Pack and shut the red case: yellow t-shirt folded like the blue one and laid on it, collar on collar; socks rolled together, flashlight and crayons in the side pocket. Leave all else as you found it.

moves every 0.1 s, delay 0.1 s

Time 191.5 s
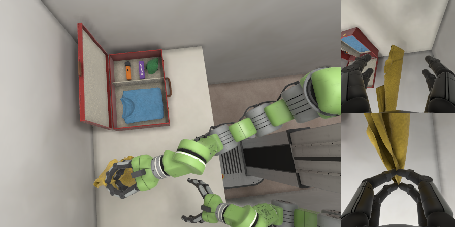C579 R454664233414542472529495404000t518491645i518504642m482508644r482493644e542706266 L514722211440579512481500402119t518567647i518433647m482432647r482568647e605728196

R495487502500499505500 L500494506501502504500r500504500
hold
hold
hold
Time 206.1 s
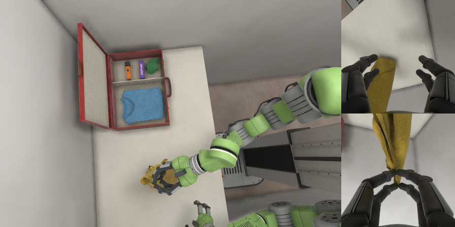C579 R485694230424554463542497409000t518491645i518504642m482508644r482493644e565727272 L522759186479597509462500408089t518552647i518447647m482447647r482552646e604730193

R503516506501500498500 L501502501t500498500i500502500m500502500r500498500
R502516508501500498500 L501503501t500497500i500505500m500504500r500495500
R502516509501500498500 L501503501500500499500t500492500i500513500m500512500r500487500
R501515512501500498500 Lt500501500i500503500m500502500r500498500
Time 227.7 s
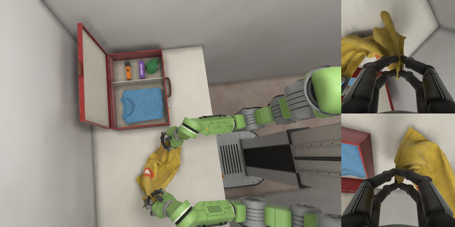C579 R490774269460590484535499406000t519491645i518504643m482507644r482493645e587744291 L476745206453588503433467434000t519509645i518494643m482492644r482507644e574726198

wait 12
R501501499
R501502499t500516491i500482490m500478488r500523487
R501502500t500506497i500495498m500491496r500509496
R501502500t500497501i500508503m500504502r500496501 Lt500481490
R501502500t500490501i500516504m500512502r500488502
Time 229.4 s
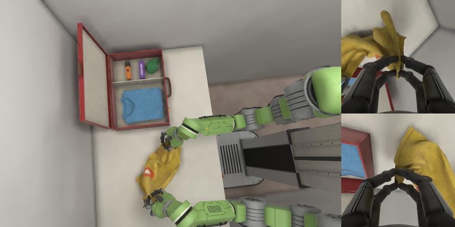C579 R490774269460590484535499406000t519490645i518504643m482508644r482492645e587744291 L476745206453588503433467434000t519509645i518494643m482492644r482507644e574726198

R501502500t500494501i500513504m500509502r500491502
R501502500t500491501i500512502m500511501r500489501
R502502500t500498500i500504500m500504500r500497500 Lm500526485
R506496503t500493500i500507500m500507500r500493500
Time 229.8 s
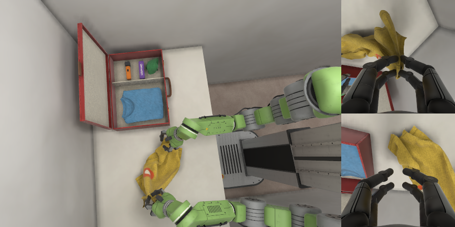C579 R490775269460590484535499406021t519481647i518519647m482518646r482482647e587744291 L476745206453588503433467434000t519509645i518494643m482492644r482507644e574726198

R510490507t500498500i500502500m500502500r500498500
R512487509499500501500t500493500i500507500m500507500r500493500
R512487510499500502500t500498500i500502500m500503500r500497500 L502500500
R512487510t500493500i500507500m500508500r500492500
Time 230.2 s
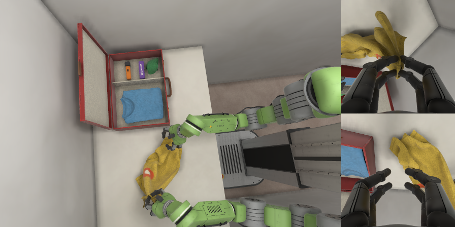C579 R493771271459590483535498406032t519476647i518524647m482524646r482476647e590744291 L476745206453588503433467434000t519509645i518494643m482492644r482507644e574726198

R511488509500500501500t500492500i500508500m500508500r500491500
R507493505500500501500
R503498501
Rm500502500
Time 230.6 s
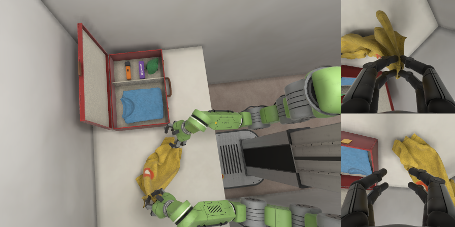C579 R497766274458589483535499406048t519468647i518532647m482532646r482468647e593744292 L477744206453588503433467434000t519509645i518494643m482492644r482507644e574726198

hold
hold
hold
hold
R504496500500499501500t500499500i500501500m500501500 L499489501498503503500
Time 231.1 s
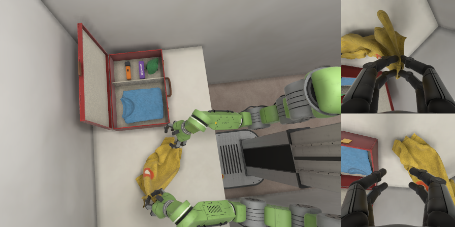C579 R497766274458589483535499406049t519467647i518533647m482533646r482467647e593744292 L477744206453588503433467434000t519509645i518494643m482492644r482507644e574726198

R507491499t500497500i500503500m500503500r500498500 L497477502496506505500
R509488499499498502500t500494500i500506500m500506500r500495500 L496471503495507506500
R509489499499498502500t500498500i500503500m500502500r500498500 L497471503496507506500
R508489499499498502500t500494500i500506500m500506500r500493500 L497471503496507507500
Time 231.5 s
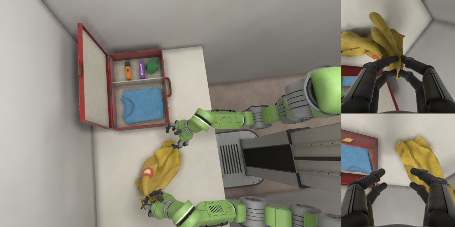C579 R499762274456588482537499407057t519463647i518536647m482536646r482464647e595744292 L475735207448585502430459441000t519509645i518494643m482492644r482507644e573724199

R508489499500498502500t500498500i500503500m500503500r500497500 L496471503495507507500
R508489499500498502500t500493500i500507500m500507500r500492500e501500500 L496472503495507506500e496487502
R508489499499498502500t500498500i500502500m500502500r500498500 L496472503495507506500
R508489499499498502500t500493500i500507500m500507500r500493500 L496472502495507506500
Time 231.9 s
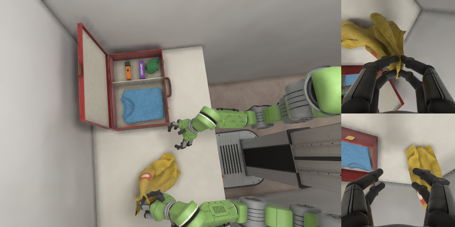C579 R502757274454587480540500408066t519459647i518541647m482541646r482459647e597743293 L473723208441580502429449451000t519509645i518494643m482492644r482507644e572720200

R508490499500498502500t500498500i500502500m500503500r500498500 L496472502496507507500
R508489499500498502500t500493500i500508500m500508500r500493500 L497472502496506507500r500474485
R508489499499498502500t500498500i500503500m500503500r500497500 L497472502495506506500
R507489499499498502500t500493500i500508500m500507500r500492500 L496472503495507506500
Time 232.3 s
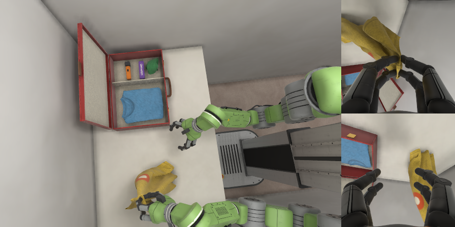C579 R505752273452585478542500409077t519453647i518547647m482547647r482454647e599743293 L470711209434575503430440462000t519509645i518494643m482492644r482507644e570716200

R507489498499498502500t500498500i500502500m500502500r500497500 L496473503495507506500
R505488497499498502500t500493500i500507500m500507500r500493500 L496475504495506506500
R504488496499498502500t500498500i500502500m500502500r500498500 L496476504495506506500
R503487496499498502500t500494500i500506500m500506500r500494500 L496477504495505506500
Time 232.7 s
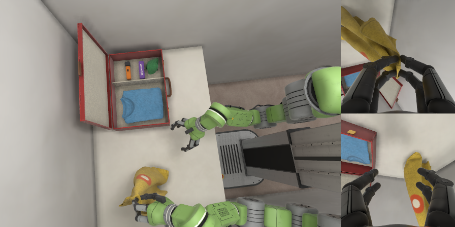C579 R507747272450583475545500411088t519448647i518552647m482552647r482448647e600743293 L468700211428570504432432473000t519509645i518494643m482492644r482507644e567712201

R502487495499499503500t500499500i500501500m500501500r500499500 L496478505495505506500
R502486494498499503500t500494500i500506500m500506500r500494500 L496479505494505506500
R502486494498498503500t500499500i500502500m500502500r500499500 L496478504494505506500
R502486495498498503500t500494500i500506500m500506500r500494500 L496478504494505506500
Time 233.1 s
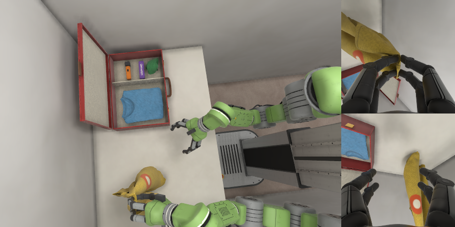C579 R507741270448581473546500411097t519443647i518556647m482556647r482443647e599742293 L465690213423564505436424484000t519509645i518494643m482492644r482507644e564709202

R502487495499498502500t500499500i500502500m500502500r500498500 L497478505495505506500
R502487495499498502500t500494500i500506500m500506500r500494500 L497478505495505506500
R502487495498498503500t500498500i500502500m500502500r500498500 L496478504494505506500
R502486494498498503500t500494499i500506499m500506499r500494499 L496478504494505506500
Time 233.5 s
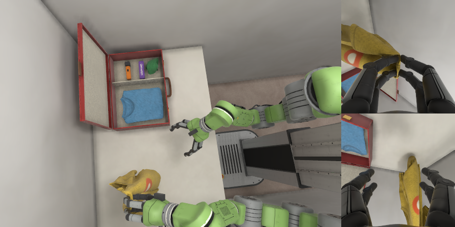C579 R508735268446578470549500413106t519439647i518561647m482561647r482439647e597741293 L463680215419558505442419495000t519509645i518494643m482492644r482507644e562706203

R502486494499499503500t500498499i500502499m500502499r500498499 L496479504495505506500
R502486495499499503500t500495500i500506500m500506500r500494500 L496478504495505506500
R502487495498498502500t500499500i500501500m500501500r500499500 L496478504494504506500
R502487495498498502500t500495500i500505500m500505500r500495500 L497478504494504506500
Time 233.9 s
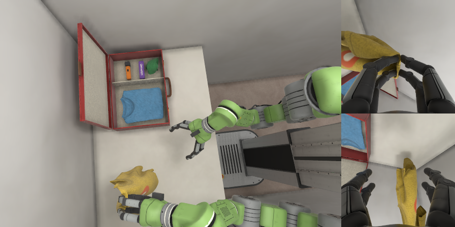C579 R508729266443575467551500414116t519434646i518566647m482566646r482434647e595740292 L460671217415552507449414505000t519509645i518494643m482492644r482507644e559702204

R502487495498498503500t500499500i500501500m500501500r500499500 L496478504495505506500
R502486494t500495500i500506500m500506500r500494500 L496479504495505506500
R502487495499499502500 L497480504495505506500
R501492496499499502500i500503500 L499488503
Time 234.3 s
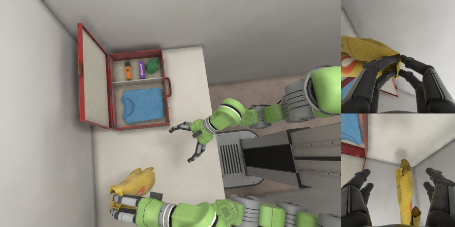C579 R508723264442573464553500415124t519430646i518571647m482570646r482430647e592739292 L458662219411545509456411515000t519509645i518494643m482492644r482507644e557698205

L500495501499501502500
hold
hold
L502501499500500500500
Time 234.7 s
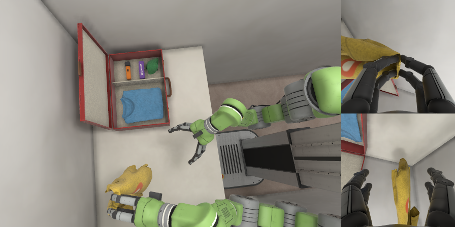C579 R508721263441572463553500415126t519428646i518572647m482572646r482428647e591739292 L457659219410543509459411518000t519509645i518494643m482492644r482507644e556697205

hold
hold
hold
L502500500
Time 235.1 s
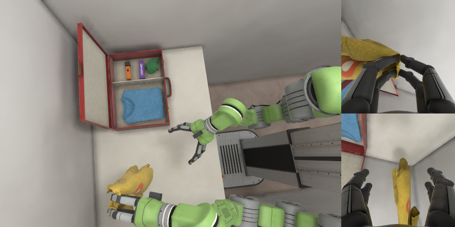C579 R508721263441572463553500415126t519428646i518572647m482572646r482428647e591739292 L457659219410543509459411518000t519509645i518494643m482492644r482507644e556697205

hold
R502501500
hold
hold
hold
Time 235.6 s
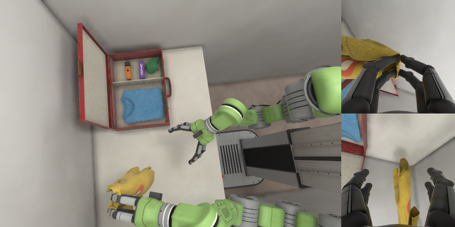C579 R508721263441572463553500415126t519428646i518572647m482572646r482428647e591739292 L458659219410543509459411518000t519509645i518494643m482492644r482507644e556697205

hold
hold
hold
hold
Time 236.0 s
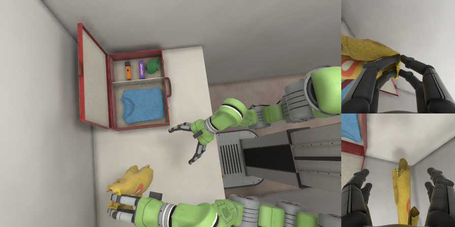C579 R508721263441572463553500415126t519428646i518572647m482572646r482428647e591739292 L458659219410543509459411518000t519509645i518494643m482492644r482507644e556697205

hold
hold
hold
hold
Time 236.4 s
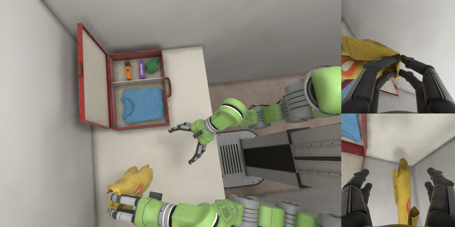C579 R508721263441572463553500415126t519428646i518572647m482572646r482428647e591739292 L458659219410543509459411518000t519509645i518494643m482492644r482507644e556697205

hold
hold
hold
hold
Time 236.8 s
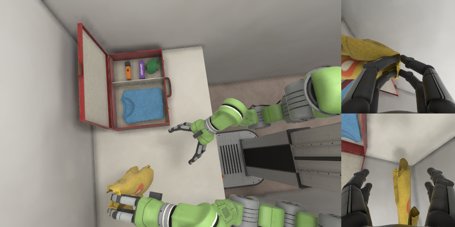C579 R508721263441572463553500415126t519428646i518572647m482572646r482428647e591739292 L458659219410543509459411518000t519509645i518494643m482492644r482507644e556697205

hold
L502500499494503500500
L502501499489507501500
L501500498487508502500
L501500498487508502500
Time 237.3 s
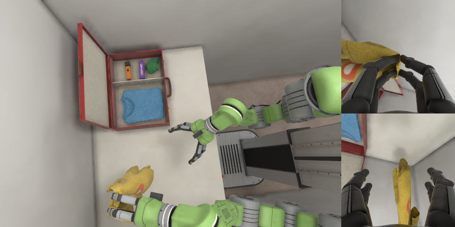C579 R508721263441572463553500415126t519428646i518572647m482572646r482428647e591739292 L458660219411544511461413529000t519509645i518494643m482492644r482507644e556697205

L502500499487509502500
L502501499487509502500
L502500498487508502500
L502500498487508502500
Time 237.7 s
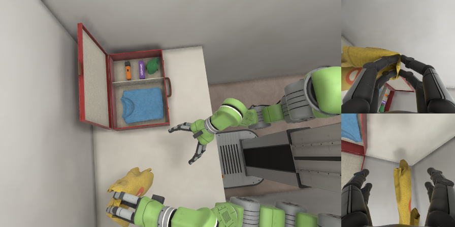C579 R508721263441572463553500415126t519428646i518572647m482572646r482428647e591739292 L457660219411544513468419550000t519509645i518494643m482492644r482507644e556697204

L502500499487508502500
L502501499487508502500
L502500499486508502500
L501500498486508502500
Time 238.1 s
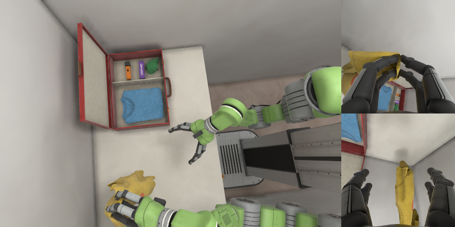C579 R508721263441572463553500415126t519428646i518572647m482572646r482428647e591739292 L458660218411544515477430567000t519509645i518494643m482492644r482507644e557696203

L501500499487508502500
L502500499487508502500
L502500499487508502500
L502500499487508502500
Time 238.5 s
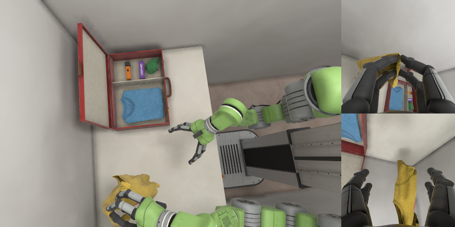C579 R508721263441572463553500415126t519428646i518572647m482572646r482428647e591739292 L458659218412545516487444582000t519509645i518494643m482492644r482507644e557695202

L502500499487508502500
L502500498487509502500
L502500498487509501500
L501500498487508501500
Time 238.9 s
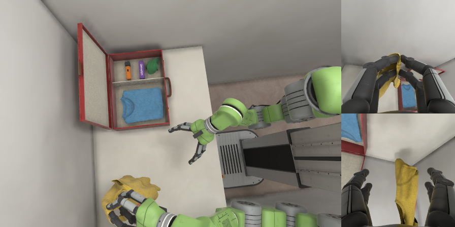C579 R508721263441572463553500415126t519428646i518572647m482572646r482428647e591739292 L458659218413546519499461592000t519509645i518494643m482492644r482507644e557694201

L501500499487508502500
R501501500 L502500499487508502500
L502501499487508502500
L502500499487508502500
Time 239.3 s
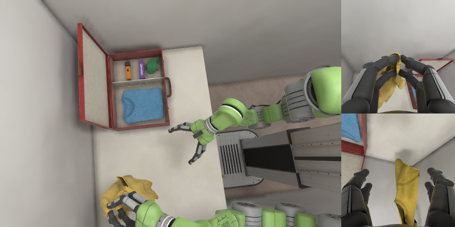C579 R508721263441572463553500415126t519428646i518572647m482572646r482428647e591739292 L458659217414548520511479597000t519509645i518494643m482492644r482507644e557693200

L502500499487508502500
L502500499487508502500
L501501499487508502500
L502500499488508502500
